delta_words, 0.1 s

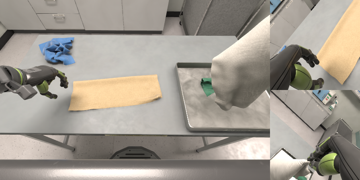R 327 -34 247, -1 100 4, -14 -4 99, 0, tips 15 42 124, 25 47 125, 6 44 124, -10 43 56, -22 41 51. L -282 412 256, 0 100 0, -36 0 -93, 35, tips 15 -22 124, 24 -72 126, 7 -72 125, -10 -40 66, -21 -39 60. Base. Head 0 58. Camera 1327, 0 85 53, 100 0 0

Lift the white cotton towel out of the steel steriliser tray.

R right 0t503526487i494487494m498489493r499499500l500500500 L right 0 close 1t500500500i500500500m500500500r500500500l501500499 B500500500
